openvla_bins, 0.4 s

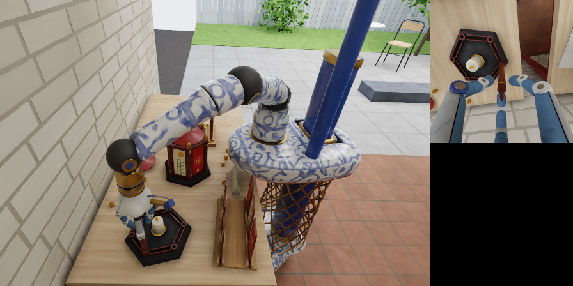R -205 227 667, -6 80 60, -64 43 -63, 32, tips 0 -24 147, 20 12 147, -21 12 147. Base. Camera 765, 4 -80 -60

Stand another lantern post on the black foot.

131 104 112 128 128 128 57 128 128 128 128 128 128 128 128 128 128 128 128
